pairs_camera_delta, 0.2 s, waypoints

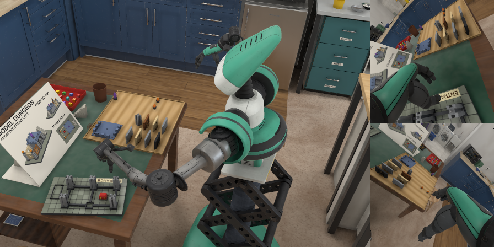R 117 -281 1864, -5 78 63, -97 -18 15, 96, tips 15 -12 123, 21 106 124, 4 106 125, -13 107 122, -28 104 102. L -326 184 1606, -5 79 62, 20 61 -77, 37, tips 15 -21 125, 24 -73 125, 7 -73 126, -10 -40 66, -21 -39 59. Base. Camera 1255, 4 -78 -62

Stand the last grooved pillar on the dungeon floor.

R: position x=+0 y=+0 z=+0 rotation rx=+0.0 ry=+0.0 rz=+0.0 thumb thumb_x=+0 thumb_y=+0 thumb_z=+0 index index_x=+0 index_y=+0 index_z=+0 ring ring_x=+0 ring_y=+0 ring_z=+0 | L: position x=+10 y=-35 z=+40 rotation rx=+0.2 ry=-3.5 rz=-2.8 thumb thumb_x=+0 thumb_y=+0 thumb_z=+0 index index_x=+0 index_y=+0 index_z=+0 middle middle_x=+0 middle_y=+0 middle_z=+0 ring ring_x=+0 ring_y=+0 ring_z=+0 little little_x=+0 little_y=+0 little_z=-1 | base forward=+0 left=+0 turn_left=+0.0
